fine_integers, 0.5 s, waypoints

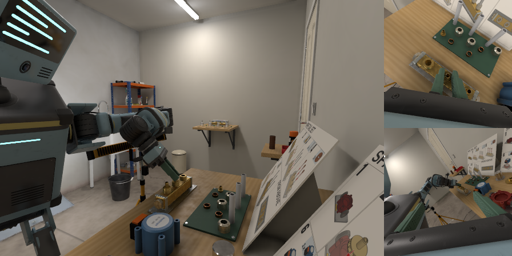R 426 -140 277, 0 100 -7, 92 -3 -39, 110. L 447 391 82, 49 42 -76, 65 -76 0, 17. Camera 901 -47 324, -65 75 -13, 76 65 0
42551,-13991,27687,-14318,-9477,-8807,11000,44730,39104,8188,-25744,-9530,-9429,1689

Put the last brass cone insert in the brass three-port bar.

42539,-13990,27690,-14322,-9478,-8807,11000,45012,39740,9660,-25806,-9433,-9452,2197
